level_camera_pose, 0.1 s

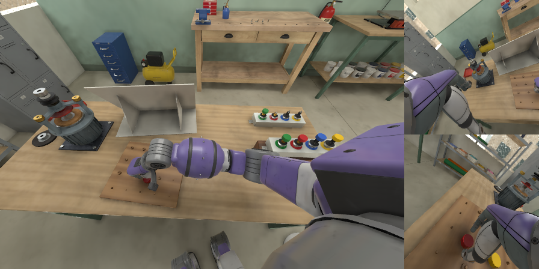R -222 528 183, 0 100 0, -99 0 14, 26, tips 15 19 124, 15 76 125, 7 44 74, -10 40 66. L -456 138 8, 0 100 0, 41 0 -91, 96, tips 15 12 123, 21 -106 124, 4 -106 125, -12 -107 122. Base. Head -24 53. Camera 567, 0 80 60, 100 0 0
R445632296500600500401500514026t500500500i500500500m500500500r500500500 L386534252500600500541500409096t500500500i500500500m500500500r500500500 B500500500 E500500

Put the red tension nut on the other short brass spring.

R445634296500600500401500514026t501499500m500500499 E499500
